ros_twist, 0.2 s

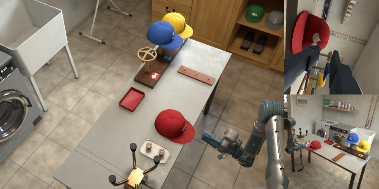R 464 -287 111, 99 14 7, -7 -2 100, 26. Base. Camera 237 482 1422, 40 -45 -80, -75 -66 0

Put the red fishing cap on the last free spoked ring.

twist: {linear: {x: -0.008, y: 0.001, z: -0.172}, angular: {x: 0.00, y: 0.00, z: 0.00}}
gripper: {position: 0.026}
cmd_vel: {linear: {x: 0.000, y: 0.000}, angular: {z: 0.00}}
